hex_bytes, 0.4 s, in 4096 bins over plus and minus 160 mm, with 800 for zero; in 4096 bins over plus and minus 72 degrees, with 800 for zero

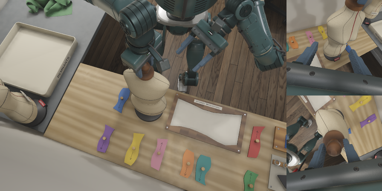R -28 513 279, 1 100 0, -63 1 -78, 43. L 117 570 337, -66 59 -47, -58 0 82, 76. Base. Camera 940, -6 94 34, 100 6 0

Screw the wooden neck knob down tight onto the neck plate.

8057FB80A7FE8022B49BE8008008008008008004FB800800800
